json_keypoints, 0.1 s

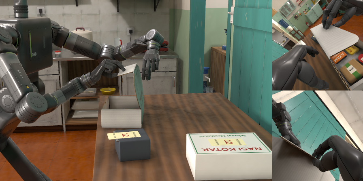R 470 36 239, 97 19 -16, 16 3 99, 2, tips 16 34 124, 23 50 125, 6 51 125, -10 43 56, -22 42 51. L 562 132 191, 2 -20 -98, -8 98 -20, 90, tips 15 6 124, 24 -100 125, 6 -99 125, -10 -40 66, -22 -39 59. Base. Camera 973 -1507 543, -27 93 -24, 96 27 -1
{"right": {"points": [353.5, 13.1, 258.2, 467.9, 36.0, 228.1, 471.3, 36.7, 249.6], "thumb": [15.8, 33.7, 124.0], "index": [22.9, 50.0, 125.3], "middle": [5.9, 50.9, 125.2], "ring": [-10.3, 42.9, 56.0], "little": [-22.1, 42.1, 51.0]}, "left": {"points": [559.8, 155.8, 308.8, 557.4, 185.1, 180.2, 566.4, 77.9, 202.5], "thumb": [15.2, 5.7, 124.0], "index": [24.1, -99.5, 125.3], "middle": [6.1, -98.8, 125.0], "ring": [-9.6, -39.9, 65.8], "little": [-21.7, -39.0, 59.1]}, "base": [0.0, 0.0, 0.000]}

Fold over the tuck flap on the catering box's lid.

{"right": {"points": [355.2, 13.5, 254.9, 469.3, 36.4, 224.0, 472.8, 37.1, 243.7], "thumb": [15.9, 39.7, 122.0], "index": [21.8, 44.4, 122.9], "middle": [6.1, 46.0, 123.3], "ring": [-10.4, 43.1, 55.7], "little": [-21.7, 42.1, 51.0]}, "left": {"points": [560.2, 155.9, 308.5, 557.7, 185.0, 179.9, 566.7, 78.2, 202.2], "thumb": [15.3, 5.0, 123.9], "index": [23.6, -99.7, 125.3], "middle": [6.0, -99.0, 125.0], "ring": [-9.6, -39.8, 65.8], "little": [-21.5, -39.0, 59.1]}, "base": [0.1, -0.2, 0.000]}
